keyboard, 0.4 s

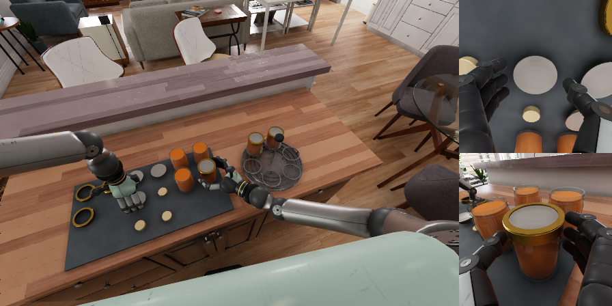R -84 661 399, -82 13 55, 56 0 83, 78, tips 0 -49 145, 23 47 147, 0 47 146, -23 47 146. L -364 692 300, 0 100 -1, -36 1 93, 75, tips 0 48 145, 23 -46 147, 0 -46 146, -23 -46 147. Base. Camera 739, 0 80 59, 100 0 0

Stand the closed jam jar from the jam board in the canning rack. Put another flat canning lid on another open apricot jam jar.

L> f10 x3 thumb 0 1 0 index 0 1 0 middle 0 2 0 ring 0 1 0
